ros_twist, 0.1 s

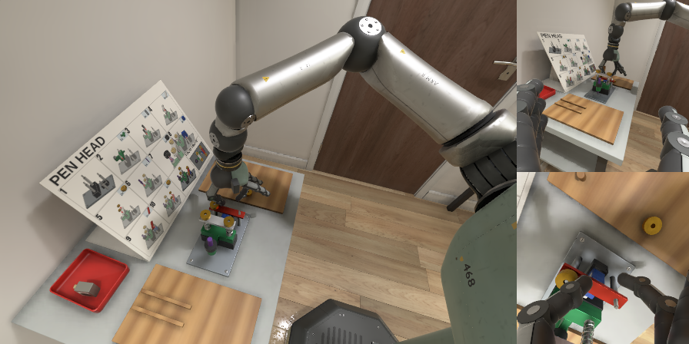R 583 -197 87, 1 0 -100, -79 -61 -1, 28, tips 0 -21 143, 23 99 132, 0 25 146, -23 103 129. L 444 313 225, 34 -94 -7, -94 -35 6, 126, tips 0 76 145, 23 -74 147, 0 -74 147, -23 -74 147. Base. Camera 435 167 642, 14 -65 -74, -96 -27 7

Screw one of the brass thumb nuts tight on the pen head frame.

right_twist: {linear: {x: 0.003, y: 0.044, z: 0.001}, angular: {x: 0.00, y: 0.00, z: 0.00}}
right_gripper: {position: 0.036}
right_thumb: {thumb_x: 0.000, thumb_y: -0.011, thumb_z: -0.001}
right_index: {index_x: 0.000, index_y: 0.000, index_z: 0.000}
right_middle: {middle_x: 0.000, middle_y: 0.000, middle_z: 0.000}
right_ring: {ring_x: 0.000, ring_y: 0.000, ring_z: 0.000}
left_twist: {linear: {x: 0.000, y: 0.000, z: 0.000}, angular: {x: 0.00, y: 0.00, z: 0.00}}
left_gripper: {position: 0.126}
left_thumb: {thumb_x: 0.000, thumb_y: 0.000, thumb_z: 0.000}
left_index: {index_x: 0.000, index_y: 0.000, index_z: 0.000}
left_middle: {middle_x: 0.000, middle_y: 0.000, middle_z: 0.000}
left_ring: {ring_x: 0.000, ring_y: 0.000, ring_z: 0.000}
cmd_vel: {linear: {x: 0.000, y: 0.000}, angular: {z: 0.00}}
